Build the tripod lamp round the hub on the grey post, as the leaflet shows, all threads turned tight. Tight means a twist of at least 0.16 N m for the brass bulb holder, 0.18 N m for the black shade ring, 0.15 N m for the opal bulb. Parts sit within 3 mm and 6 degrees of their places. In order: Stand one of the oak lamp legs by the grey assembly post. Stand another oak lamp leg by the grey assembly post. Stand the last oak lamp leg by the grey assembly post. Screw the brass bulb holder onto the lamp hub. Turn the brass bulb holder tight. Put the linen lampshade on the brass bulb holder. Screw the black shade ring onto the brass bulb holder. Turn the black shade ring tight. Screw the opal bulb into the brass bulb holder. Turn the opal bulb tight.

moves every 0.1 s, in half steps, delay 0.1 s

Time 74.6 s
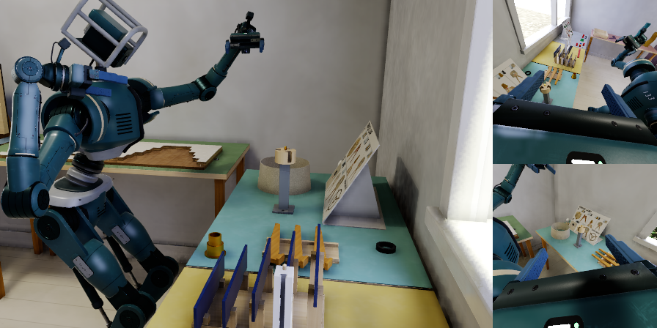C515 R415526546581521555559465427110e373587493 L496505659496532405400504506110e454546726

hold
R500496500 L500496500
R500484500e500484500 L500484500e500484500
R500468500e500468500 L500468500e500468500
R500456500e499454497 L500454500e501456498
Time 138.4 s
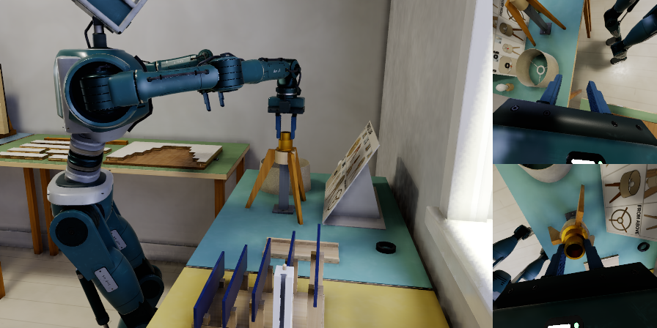C515 R533572601500600500596500472035e487517542 L469561686519584450408533521048e384530712

hold
R498504499498500499511
hold
hold
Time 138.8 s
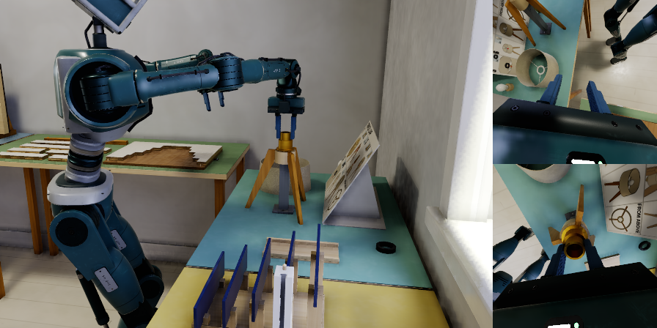C515 R533572601501600500596499472039e487517542 L469561686519584450408533521048e384530712

hold
R500498500500476500500
R500496500500432500500
R500498500499404502500
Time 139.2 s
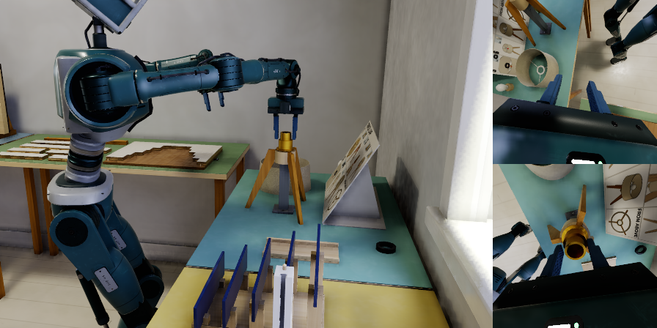C515 R533572601501600500600499496046e487518542 L469561686519584450408533521048e384530712

R499500502499396502500e499502504
R499500502500394500500
R502498501500394500500
R501500498500394500500e502502501
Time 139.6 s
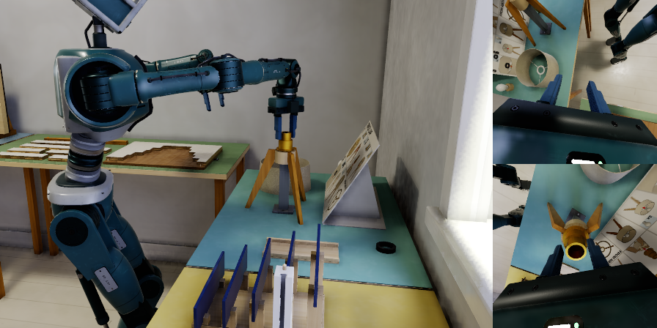C515 R533572601500600500573500569046e487519542 L469561686519584450408533521048e384530712

R500500500500394500500
R500498500500394500500
R500500500500394500500e500500500
R500500500500394500500
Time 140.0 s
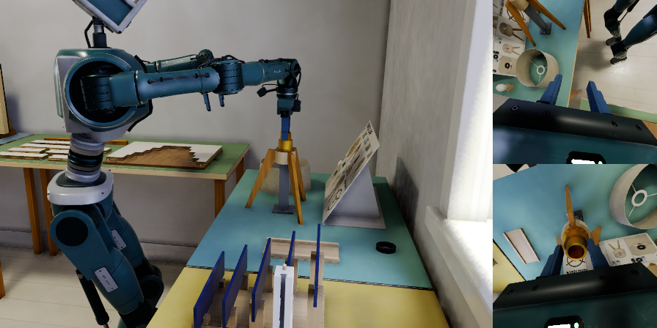C515 R533572601500600500501500600046e487519542 L469561686519584450408533521048e384530712

R500500500500394500500
R500500500500394500500
R500500500500394500500e500502500
R500500500500394500500
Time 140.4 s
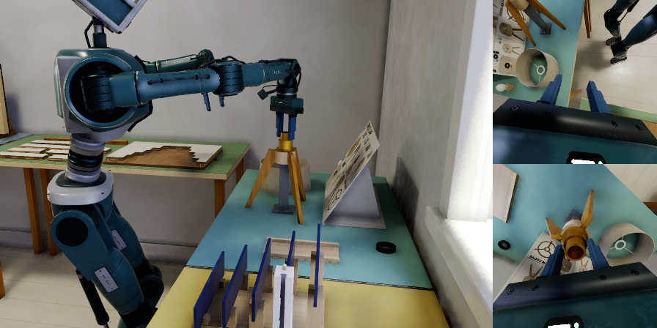C515 R533572601500600500435500576046e487520542 L469561686519584450408533521048e384530712

R500500500500394500500
R500500500500394500500e499496502
R499500502500394500500
R499500502500394500500
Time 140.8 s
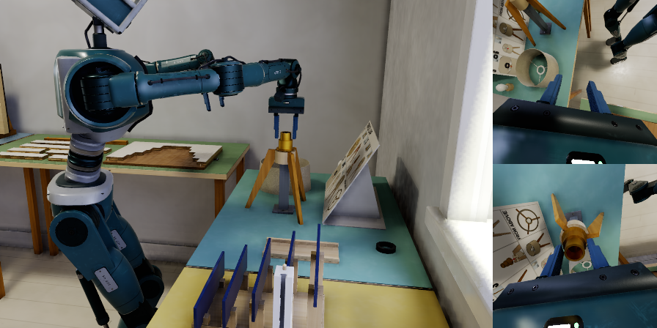C515 R533572601500600500400500496046e487520542 L469561686519584450408533521048e384530712

R500500500500394500500
R501500498501394498500
R501500498501394498500e503496499
R500500500498394499500
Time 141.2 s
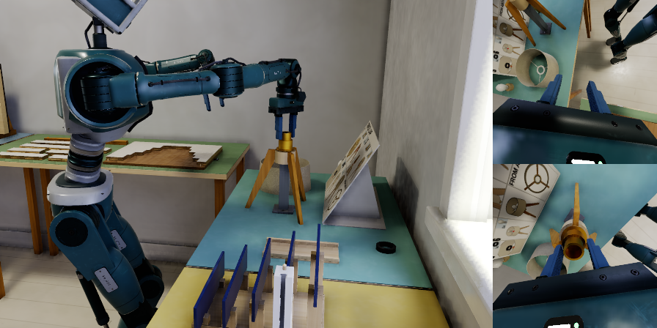C515 R533572601500600500427500432046e487521542 L469561686519584450408533521048e384530712

R499498502498394499500
R499502502500394500500
R503500499500394500500e499496497
R501500498500394500500
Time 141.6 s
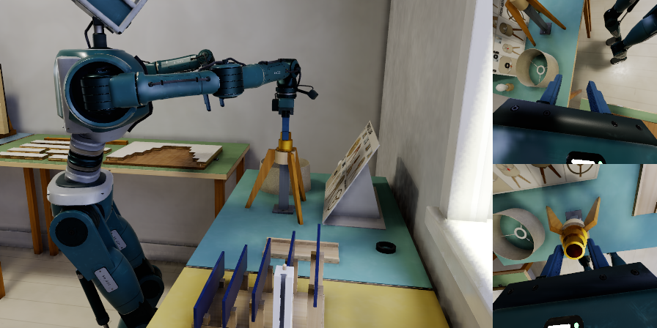C515 R533572601500600500509500400046e487521542 L469561686519584450408533521048e384530712

R500498500500394500500
R500500500500418500500
R500500500500462500500
hold
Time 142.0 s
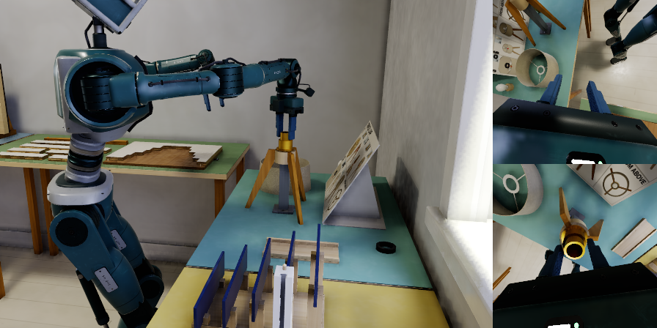C515 R533572601500600500561500421046e487521542 L469561686519584450408533521048e384530712

R500500500500500500500
hold
R500500500500500500480
hold
hold
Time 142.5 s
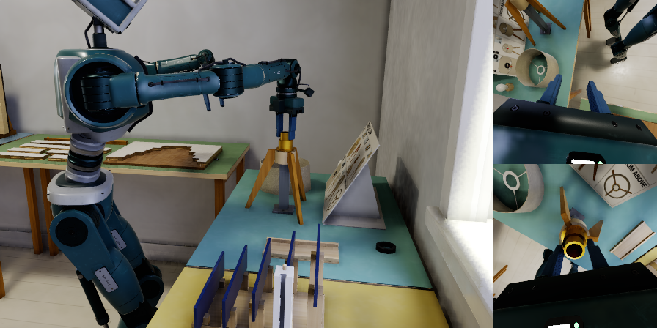C515 R533572601500600500561500421040e487521542 L469561686519584450408533521048e384530712

hold
R500500500500524500500
R500500500500568500500
R500500500500596500500e499492502
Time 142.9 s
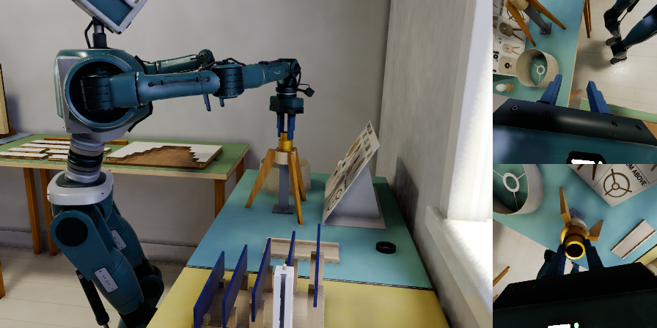C515 R533572601500600500556500417034e487521542 L469561686519584450408533521048e384530712

R500500500500604500500
R501500498500606500500
R501500498500606500500
R501500498500606500500
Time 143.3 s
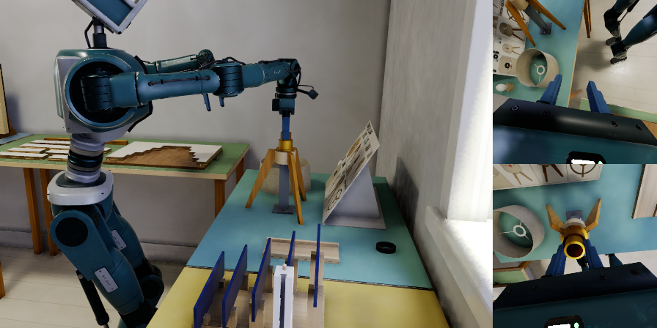C515 R533572601500600500483500401034e487521542 L469561686519584450408533521048e384530712

R501500498498606499500e499492504
R501500498497606501500
R499500497497608501500
R499500497499608502500
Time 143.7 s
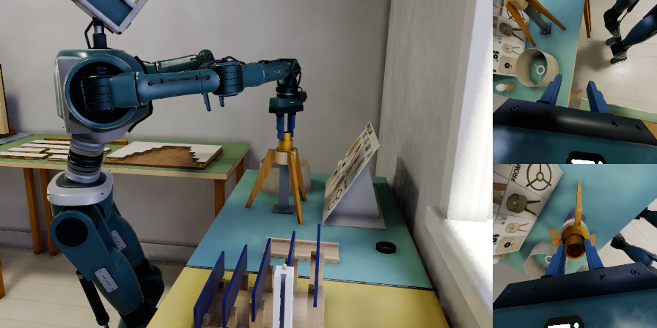C515 R533572601500600501412500453034e487520542 L469561686519584450408533521048e384530712

R500502496499606502500e500496500
R499502497497606501500
R497502497497606501500
R497502497497606501500
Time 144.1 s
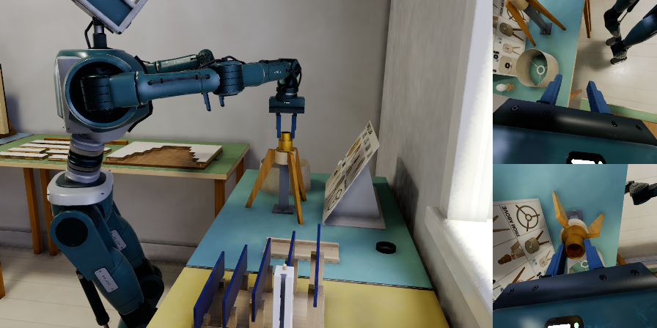C515 R533572601500600501405500532034e487520542 L469561686519584449408533521048e384530712

R497502497499606502500e500494500
R497502497499606502500
R497502497499606502500
R498502499499606502500
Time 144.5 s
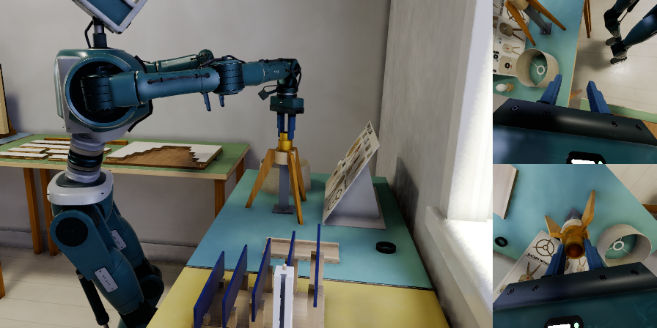C515 R533572601501600501448499586034e487519541 L469561686519584449408533521048e384530712

R498502499499606502500e499494504
R496502499497606501500
R496502499499606502500
R498502499499606502500
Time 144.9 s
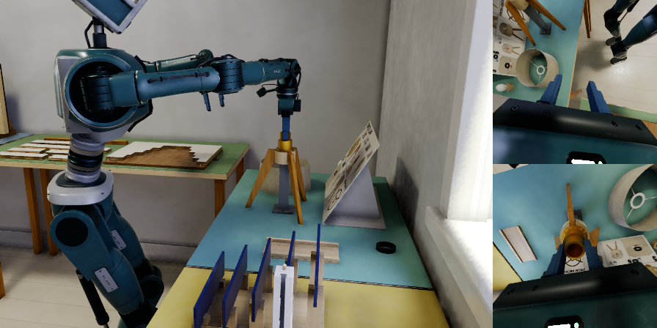C515 R533572601501600501526499596034e487518542 L469561686519584450408533521048e384530712

R498502499499606502500e498494506
R498502499499606502500
R498502499499606502500
R498502499499606502500
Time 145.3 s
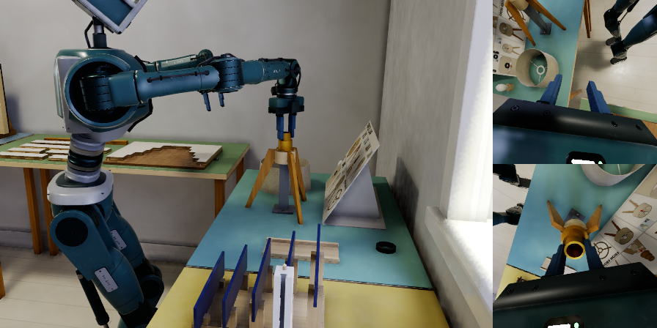C515 R533572601501600501588499547034e487518542 L469561686519584450408533521048e384530712

R498502499499606502500e499496504
R498502499499582502500
R498502499497538501500
hold
